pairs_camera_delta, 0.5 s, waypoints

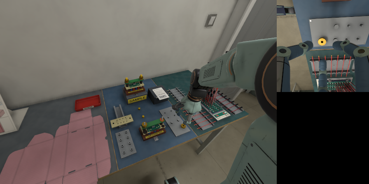R 248 135 597, 0 74 68, 21 -66 72, 46, tips 0 -31 147, 27 16 147, -26 15 147. Base. Camera 611, 0 -75 -66

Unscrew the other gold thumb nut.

position x=-100 y=-17 z=-42 rotation rx=-0.3 ry=+41.3 rz=+38.1 grip=+1 thumb thumb_x=+0 thumb_y=+0 thumb_z=+0 index index_x=+0 index_y=+0 index_z=+0 middle middle_x=-1 middle_y=+1 middle_z=+0 | base forward=+0 left=+0 turn_left=+0.0
